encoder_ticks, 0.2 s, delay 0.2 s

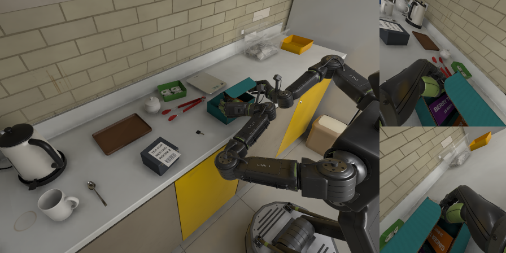R joints 98 28 -106 115 -161 99 5, 580 -96 122, 88 34 -34, 36 -93 1, 0, tips 15 41 125, 21 57 126, 4 55 125, -13 49 121, -28 52 109. L joints 68 27 -73 115 -2 -105 156, 578 95 123, 88 -33 -35, -36 -93 -2, 0, tips 16 -40 125, 21 -57 126, 4 -54 126, -12 -49 122, -28 -51 109. Torso joints 366. Base. Camera 44 732 747, 57 -44 -69, -64 -77 -3
3157,2361,837,3358,216,3178,2106,0,15,41,125,21,57,126,4,55,125,-13,49,121,-28,52,109,2822,2354,1218,3360,2020,859,3820,0,16,-40,125,21,-57,126,4,-54,126,-12,-49,122,-28,-51,109,366,0,0,2048

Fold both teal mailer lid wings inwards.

3194,2352,782,3364,225,3162,2143,7,16,36,125,21,62,126,3,60,125,-13,54,121,-28,57,109,2811,2355,1218,3365,2003,870,3810,0,16,-51,121,21,-48,123,4,-50,124,-13,-48,121,-28,-51,109,363,0,0,2048
